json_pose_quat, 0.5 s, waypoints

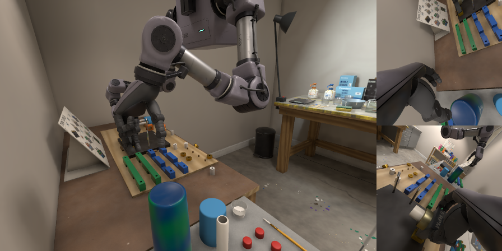R 372 -267 146, -1 9 -100, -1 100 9, 48, tips 16 15 124, 23 78 125, 5 78 125, -12 43 56, -28 40 51. L 450 343 298, 4 38 -93, -52 80 30, 65, tips 15 -7 125, 24 -86 125, 5 -87 125, -11 -40 66, -27 -37 60. Base. Camera 559 715 466, -48 -82 -32, -85 52 -5
{"right": {"position": [0.372, -0.267, 0.146], "rotation": [0.003, 0.005, -0.999, -0.047], "gripper": 0.048, "thumb": [0.016, 0.015, 0.124], "index": [0.023, 0.078, 0.125], "middle": [0.005, 0.078, 0.125], "ring": [-0.012, 0.043, 0.056], "little": [-0.028, 0.040, 0.051]}, "left": {"position": [0.450, 0.343, 0.298], "rotation": [0.072, -0.261, 0.946, 0.179], "gripper": 0.065, "thumb": [0.015, -0.007, 0.125], "index": [0.024, -0.086, 0.125], "middle": [0.005, -0.087, 0.125], "ring": [-0.011, -0.040, 0.066], "little": [-0.027, -0.037, 0.060]}, "base": [0.000, 0.000, 0.000]}

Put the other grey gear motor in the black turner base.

{"right": {"position": [0.371, -0.263, 0.145], "rotation": [0.003, 0.024, -1.000, -0.018], "gripper": 0.033, "thumb": [0.017, 0.040, 0.119], "index": [0.022, 0.066, 0.123], "middle": [0.005, 0.066, 0.122], "little": [-0.027, 0.040, 0.051]}, "left": {"thumb": [0.015, -0.007, 0.124], "index": [0.024, -0.086, 0.126], "middle": [0.005, -0.088, 0.125], "ring": [-0.011, -0.040, 0.065]}}
